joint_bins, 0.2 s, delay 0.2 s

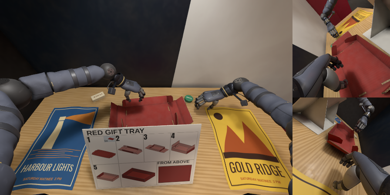R joints 61 51 -74 53 125 -78 -101, 552 -352 858, 0 13 -99, 0 99 13, 58, tips 15 8 125, 21 81 126, 4 82 125, -12 82 122, -27 82 111. L joints 83 34 -98 84 111 -48 -45, 556 66 930, 0 0 -100, -12 99 0, 45, tips 15 -19 124, 21 -76 125, 4 -82 125, -12 -80 121, -27 -81 111. Torso joints 731. Base. Head 0 49. Camera 128 0 1440, 66 0 -75, 0 -100 0

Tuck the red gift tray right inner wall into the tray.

126 126 130 125 131 125 124 111 128 133 127 128 123 127 128 125 127 128 126 128 128 125 128 125 134 133 122 132 121 116 57 128 127 128 128 128 128 128 131 128 128 130 128 128 134 128 128 128 128 128 128 128
